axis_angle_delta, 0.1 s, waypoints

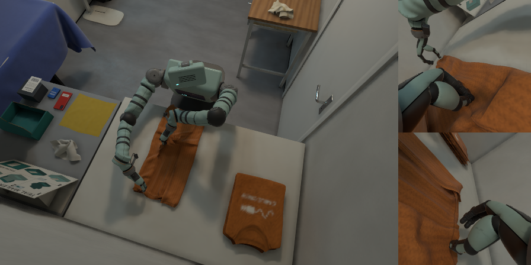R 773 -91 51, 25 4 -97, 44 88 15, 36, tips 13 15 104, 18 64 106, 4 63 106. L 478 -67 15, 9 -3 -100, -95 30 -10, 0, tips 11 -40 102, 18 -39 104, 3 -40 105. Base. Camera 936 275 1315, -40 -11 -91, -29 96 1

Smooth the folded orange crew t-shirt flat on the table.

right position: -0.2 -0.1 -1.4; rotation: 0.43 0.25 -0.87 0.6; gripper: 3.6; thumb: 0.0 0.0 0.0; index: 0.1 0.0 0.0; middle: 0.0 0.0 0.0
left position: 0.0 0.0 -0.1; rotation: 0.63 -0.78 0.03 0.5; gripper: 0.0; thumb: 0.4 -1.7 -0.9; index: -0.2 1.3 -0.7; middle: 0.1 0.7 -0.4
base: 0.1 0.0 0.0
